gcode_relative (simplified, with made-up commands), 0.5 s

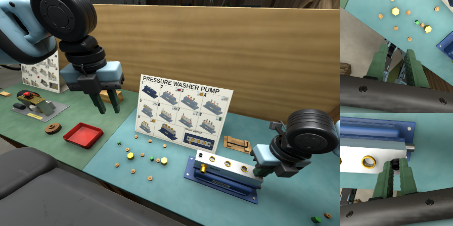R 411 -186 132, 0 0 -100, 29 -96 0, 12. L 351 277 315, 0 0 -100, 42 -91 0, 28. Base. Camera 155 28 546, 69 25 -68, 34 -94 0

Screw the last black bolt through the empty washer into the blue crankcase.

T1 G91 G1 X0.1 Y0.0 Z-0.2 A0.3 B0.3 C-55.9 S0.0
